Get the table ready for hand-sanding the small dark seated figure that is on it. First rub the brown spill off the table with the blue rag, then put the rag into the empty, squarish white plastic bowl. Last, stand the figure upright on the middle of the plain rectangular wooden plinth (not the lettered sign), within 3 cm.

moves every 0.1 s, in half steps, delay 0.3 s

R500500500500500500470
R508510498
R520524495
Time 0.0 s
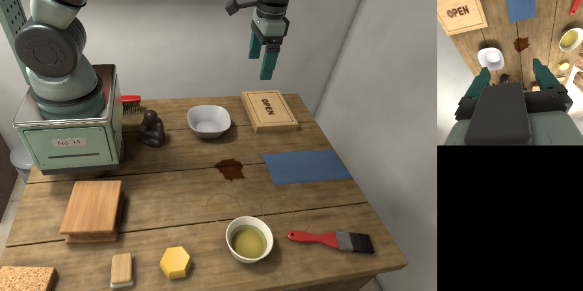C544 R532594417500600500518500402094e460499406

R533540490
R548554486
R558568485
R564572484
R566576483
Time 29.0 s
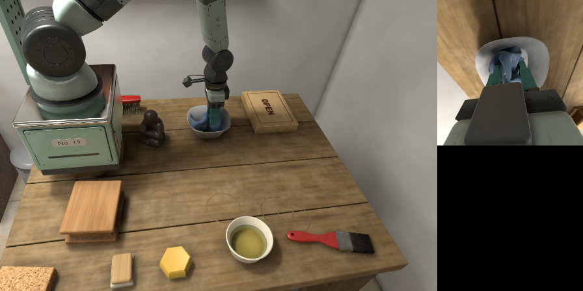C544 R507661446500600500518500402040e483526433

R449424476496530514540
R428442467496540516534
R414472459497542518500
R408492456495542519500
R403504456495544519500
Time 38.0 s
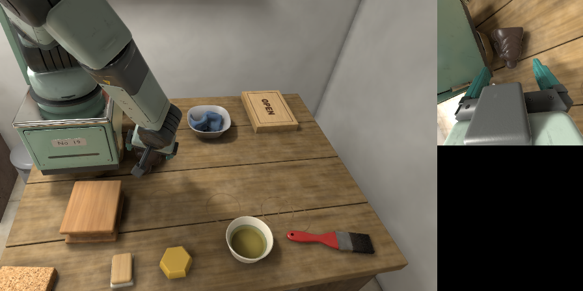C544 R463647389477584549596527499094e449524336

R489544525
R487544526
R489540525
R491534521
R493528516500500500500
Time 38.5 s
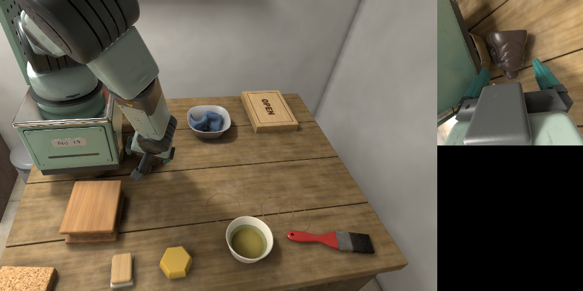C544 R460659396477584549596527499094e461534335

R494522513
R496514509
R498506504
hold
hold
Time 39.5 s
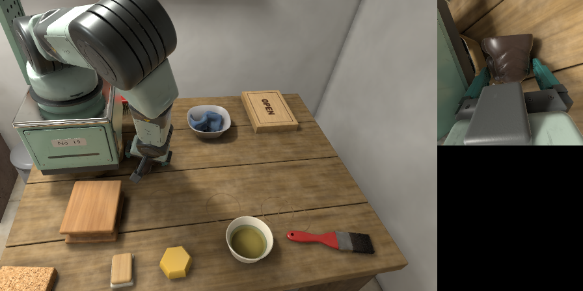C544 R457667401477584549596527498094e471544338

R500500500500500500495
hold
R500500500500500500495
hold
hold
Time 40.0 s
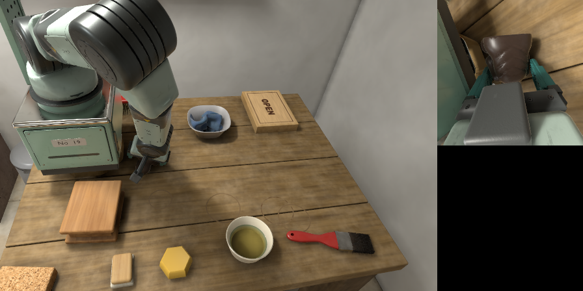C544 R457667401477584549596527498083e471544338

R503500501498500501500
R507500500496500500500
R514498501489500502500
R521494500483500503500
R524490498480500505500
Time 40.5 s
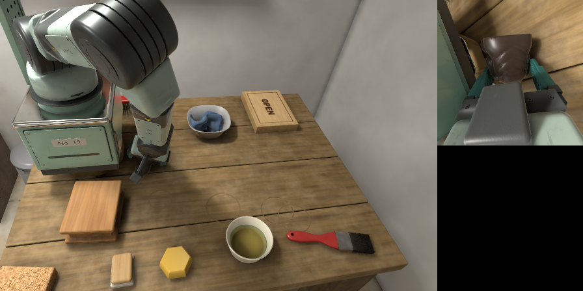C544 R458667401477584548596528498083e472544338

R527488498479500503504
R532486495477500504500
R536486495475500505500
R536486495475500505500
R536486495472500504500
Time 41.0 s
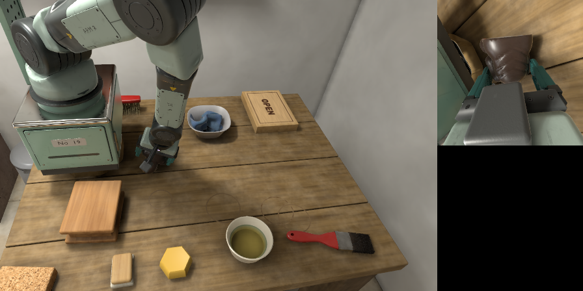C544 R464665401474591533595529493083e481535354

R537486492472500504500
R537486492471502505500
R534486492469504506500
R534486492469506506500
R531486489469508506500
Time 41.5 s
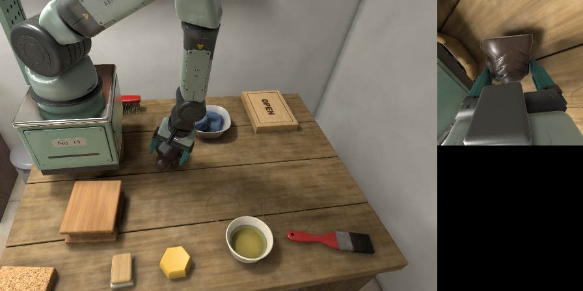C544 R474662399470595510594531485083e487526381

R525488488467508507500
R518490487467510507500
R514490488467512507500
R505490485468514509500
R501492486469514511500
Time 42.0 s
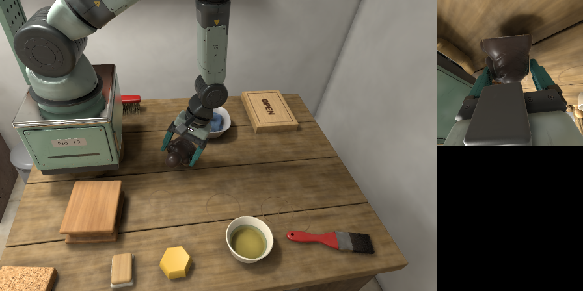C544 R482659396464592484590530469083e489524405

R499494487469516511500e509534555
R499496487468516512500
R497496488469516513500
R496496489471516514500
R496498489473516513500
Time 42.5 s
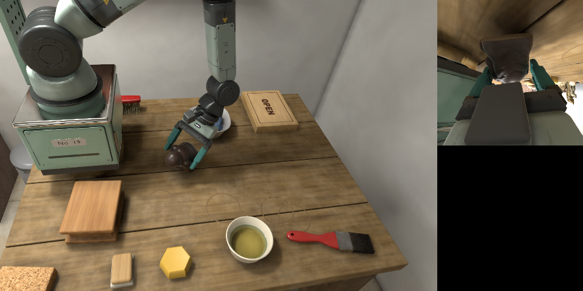C544 R483657392452580464582526449083e490530421

R497500490473514513500
R498502492474514515500
R496504493477514516500
R496504493477512513500
R498504497479510512500
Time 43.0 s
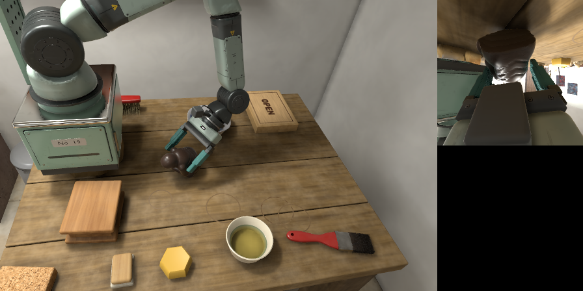C544 R482656389437561453570520432082e494542430

R497504499482510513500
R496504498484508512500
R498504497484506512500
R499502498485504511500
R500502500492502507500
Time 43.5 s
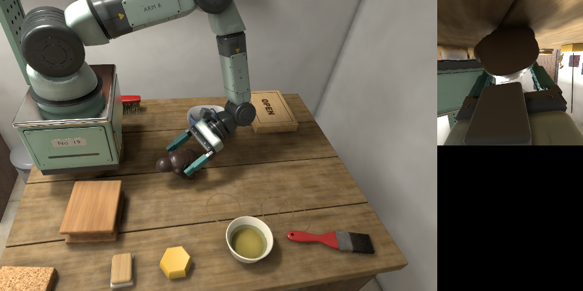C544 R481657388425543450560514421082e498555433

hold
hold
R505500504500504500504
R509500508500508500500
R512498509503510501500
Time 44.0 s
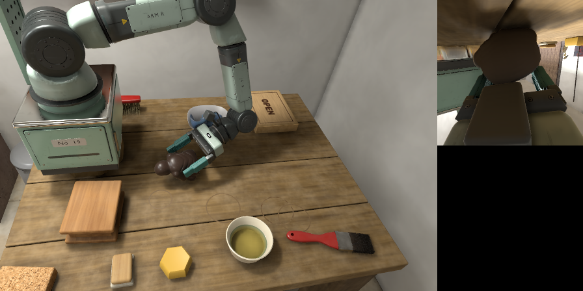C544 R481657388421534449557511419081e499563434

R514498508503510501500
R514498508501510502500
R517498509501510502500
R519500510501510502500
R519502510502510503500
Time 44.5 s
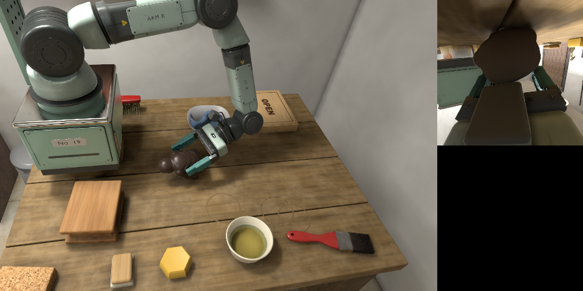C544 R484657390417534456551513415081e500563432

R518502508502510503500
R520502507503510501504
R521504509503512501500
R520506507503512501504
R521506504503510501500
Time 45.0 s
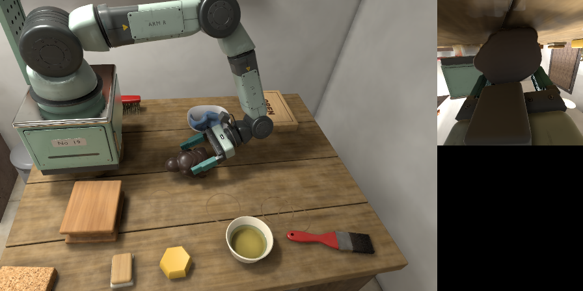C544 R489658392413533464542515411078e502567427

R521508504501512502504
R519514505500512500500
R518516503501510497500
R518520503502508496500
R518524503
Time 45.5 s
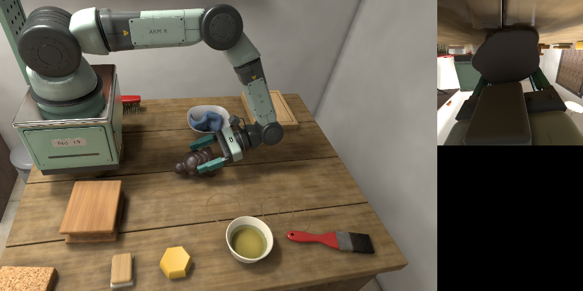C544 R494658394408531474532517407071e504571422

R516528504
R500500500500500500500
hold
hold
R500504500500500500504
